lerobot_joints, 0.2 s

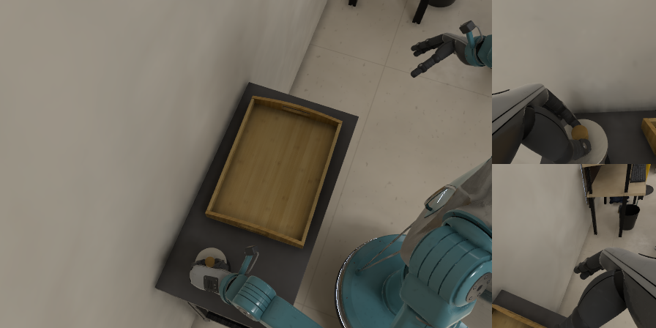R joints 8 18 -13 143 10 -101 105, 411 -169 278, 43 66 -62, 52 -74 -42, 96, tips 15 -12 123, 21 106 124, 4 106 125. L joints -20 27 27 105 -151 46 -130, 377 499 101, 42 -30 -86, -58 -81 0, 9, tips 16 -30 124, 16 -62 126, 6 -45 62. Torso joints 405. Base. Camera 91 559 1284, 34 -22 -92, -62 -78 -4
{"right_j1.pos": 7.7, "right_j2.pos": 17.6, "right_j3.pos": -13.4, "right_j4.pos": 143.1, "right_j5.pos": 9.9, "right_j6.pos": -101.2, "right_j7.pos": 105.3, "right_grip.pos": 100, "right_thumb_x.pos": 15.0, "right_thumb_y.pos": -11.9, "right_thumb_z.pos": 123.1, "right_index_x.pos": 21.2, "right_index_y.pos": 105.6, "right_index_z.pos": 124.3, "right_middle_x.pos": 4.0, "right_middle_y.pos": 106.2, "right_middle_z.pos": 125.3, "left_j1.pos": -19.9, "left_j2.pos": 26.6, "left_j3.pos": 26.8, "left_j4.pos": 104.6, "left_j5.pos": -150.9, "left_j6.pos": 46.0, "left_j7.pos": -129.7, "left_grip.pos": 9, "left_thumb_x.pos": 16.0, "left_thumb_y.pos": -29.7, "left_thumb_z.pos": 123.9, "left_index_x.pos": 16.2, "left_index_y.pos": -62.3, "left_index_z.pos": 125.7, "left_middle_x.pos": 6.4, "left_middle_y.pos": -45.0, "left_middle_z.pos": 62.5, "t1.pos": 405.0, "forward.pos": 0.0, "left.pos": 0.0, "turn_left.pos": 0.0}

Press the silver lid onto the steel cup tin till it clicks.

{"right_j1.pos": 7.7, "right_j2.pos": 17.7, "right_j3.pos": -13.4, "right_j4.pos": 143.2, "right_j5.pos": 9.9, "right_j6.pos": -101.2, "right_j7.pos": 105.3, "right_grip.pos": 100, "right_thumb_x.pos": 15.0, "right_thumb_y.pos": -11.9, "right_thumb_z.pos": 123.1, "right_index_x.pos": 21.2, "right_index_y.pos": 105.6, "right_index_z.pos": 124.3, "right_middle_x.pos": 4.0, "right_middle_y.pos": 106.2, "right_middle_z.pos": 125.3, "left_j1.pos": -19.9, "left_j2.pos": 26.6, "left_j3.pos": 26.7, "left_j4.pos": 104.6, "left_j5.pos": -150.9, "left_j6.pos": 45.9, "left_j7.pos": -129.6, "left_grip.pos": 0, "left_thumb_x.pos": 18.1, "left_thumb_y.pos": -44.8, "left_thumb_z.pos": 119.1, "left_index_x.pos": 18.3, "left_index_y.pos": -46.1, "left_index_z.pos": 120.4, "left_middle_x.pos": 6.4, "left_middle_y.pos": -45.1, "left_middle_z.pos": 62.4, "t1.pos": 405.0, "forward.pos": -0.2, "left.pos": 0.1, "turn_left.pos": 0.0}
